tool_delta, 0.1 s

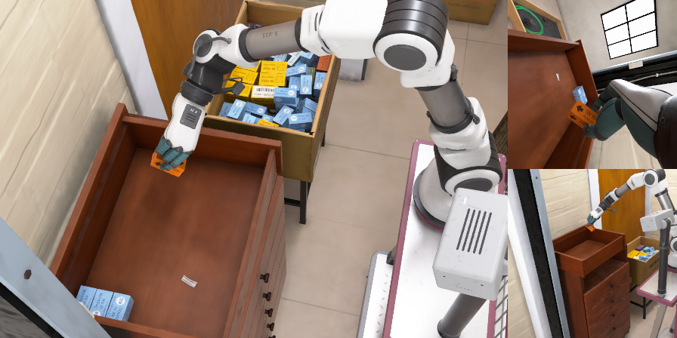R -238 1065 664, -61 79 -8, -1 -11 -99, 14, tips 15 26 124, 15 68 125, 6 44 66, -10 41 59. Camera 2175, -5 86 51, 100 6 0

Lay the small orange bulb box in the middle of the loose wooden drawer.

R515542528498520500486t500506499i500493498m500500500r500500500
